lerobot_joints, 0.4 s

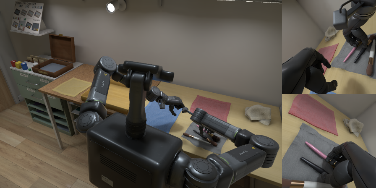R joints 88 32 -93 102 38 -84 92, 572 -122 796, 7 -2 -100, 96 -29 7, 28, tips 15 26 125, 21 69 126, 4 68 125, -12 69 121, -27 71 109. L joints 124 30 -137 102 4 -9 111, 579 49 863, 24 -25 -94, -65 68 -34, 21, tips 15 -21 124, 15 -72 126, 6 -44 75, -10 -40 66, -21 -39 60. Torso joints 198. Base. Camera -337 -272 1602, 71 46 -54, 54 -84 -1
{"right_j1.pos": 87.9, "right_j2.pos": 31.8, "right_j3.pos": -92.6, "right_j4.pos": 101.7, "right_j5.pos": 38.4, "right_j6.pos": -83.9, "right_j7.pos": 91.9, "right_grip.pos": 29, "right_thumb_x.pos": 15.0, "right_thumb_y.pos": 25.9, "right_thumb_z.pos": 124.5, "right_index_x.pos": 21.0, "right_index_y.pos": 68.6, "right_index_z.pos": 125.7, "right_middle_x.pos": 4.2, "right_middle_y.pos": 68.4, "right_middle_z.pos": 125.0, "right_ring_x.pos": -12.4, "right_ring_y.pos": 68.6, "right_ring_z.pos": 121.4, "right_little_x.pos": -27.4, "right_little_y.pos": 71.4, "right_little_z.pos": 108.9, "left_j1.pos": 123.5, "left_j2.pos": 29.9, "left_j3.pos": -137.3, "left_j4.pos": 101.6, "left_j5.pos": 3.7, "left_j6.pos": -9.0, "left_j7.pos": 110.7, "left_grip.pos": 22, "left_thumb_x.pos": 15.1, "left_thumb_y.pos": -21.5, "left_thumb_z.pos": 124.2, "left_index_x.pos": 14.9, "left_index_y.pos": -71.9, "left_index_z.pos": 125.8, "left_middle_x.pos": 6.3, "left_middle_y.pos": -43.5, "left_middle_z.pos": 74.6, "left_ring_x.pos": -9.7, "left_ring_y.pos": -40.3, "left_ring_z.pos": 66.2, "left_little_x.pos": -21.4, "left_little_y.pos": -39.0, "left_little_z.pos": 59.6, "t1.pos": 198.4, "forward.pos": 0.0, "left.pos": 0.0, "turn_left.pos": 0.0}

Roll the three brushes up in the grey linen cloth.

{"right_j1.pos": 86.5, "right_j2.pos": 31.6, "right_j3.pos": -94.6, "right_j4.pos": 100.6, "right_j5.pos": 36.6, "right_j6.pos": -81.7, "right_j7.pos": 93.3, "right_grip.pos": 29, "right_thumb_x.pos": 15.1, "right_thumb_y.pos": 25.5, "right_thumb_z.pos": 124.6, "right_index_x.pos": 21.0, "right_index_y.pos": 68.6, "right_index_z.pos": 125.7, "right_middle_x.pos": 4.2, "right_middle_y.pos": 68.6, "right_middle_z.pos": 125.2, "right_ring_x.pos": -12.4, "right_ring_y.pos": 68.6, "right_ring_z.pos": 121.4, "right_little_x.pos": -27.5, "right_little_y.pos": 71.5, "right_little_z.pos": 109.1, "left_j1.pos": 123.2, "left_j2.pos": 29.9, "left_j3.pos": -137.2, "left_j4.pos": 101.5, "left_j5.pos": 3.6, "left_j6.pos": -9.0, "left_j7.pos": 110.7, "left_grip.pos": 22, "left_thumb_x.pos": 15.2, "left_thumb_y.pos": -21.8, "left_thumb_z.pos": 124.2, "left_index_x.pos": 14.8, "left_index_y.pos": -71.2, "left_index_z.pos": 125.8, "left_middle_x.pos": 6.3, "left_middle_y.pos": -43.5, "left_middle_z.pos": 74.3, "left_ring_x.pos": -9.8, "left_ring_y.pos": -39.6, "left_ring_z.pos": 66.4, "left_little_x.pos": -21.7, "left_little_y.pos": -39.0, "left_little_z.pos": 59.7, "t1.pos": 199.2, "forward.pos": 0.0, "left.pos": 0.0, "turn_left.pos": 0.0}
